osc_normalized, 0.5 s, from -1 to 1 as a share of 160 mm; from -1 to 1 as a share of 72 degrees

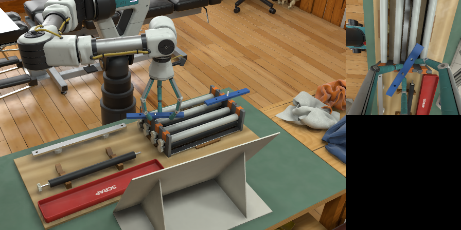R 502 -74 120, 1 0 -100, 91 -42 1, 45, tips 0 -7 200, 33 22 200, -33 22 200. Base. Camera 1524 -677 958, -69 44 -58, 51 86 4

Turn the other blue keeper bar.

[-0.031, -0.006, -0.102, -0.002, 0.006, 0.241, 0.66, 0.000, 0.000, 0.000, 0.000, 0.000, 0.000, 0.000, 0.000, 0.000, 0.000, 0.000, 0.000]
